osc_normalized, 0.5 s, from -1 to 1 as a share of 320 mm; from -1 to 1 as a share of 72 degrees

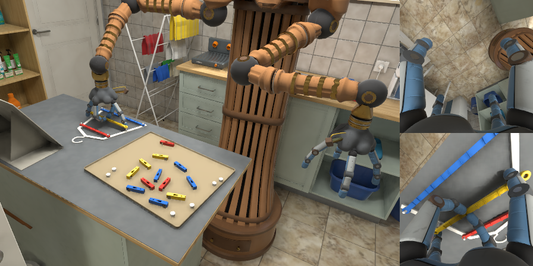R 401 -676 27, 0 0 -100, 100 -8 0, 7, tips 0 -13 162, 116 0 177, 0 14 162, -120 0 176. L 580 376 150, 0 0 -100, 0 -100 0, 195, tips 0 110 179, 110 0 179, 0 -110 179, -110 0 179. Base. Camera 1440 141 704, -83 -25 -50, -32 94 6

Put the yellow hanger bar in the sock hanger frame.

[-0.003, 0.002, -0.027, 0.000, 0.000, 0.000, 1.00, 0.000, 0.000, 0.000, 0.000, 0.000, 0.000, 0.000, 0.000, 0.000, 0.000, 0.000, 0.000, 0.000, 0.000, 0.000, 0.000, 0.000, 0.000, -1.00, 0.000, 0.000, 0.000, 0.000, 0.000, 0.000, 0.000, 0.000, 0.000, 0.000, 0.000, 0.000, 0.000, 0.000, 0.000]
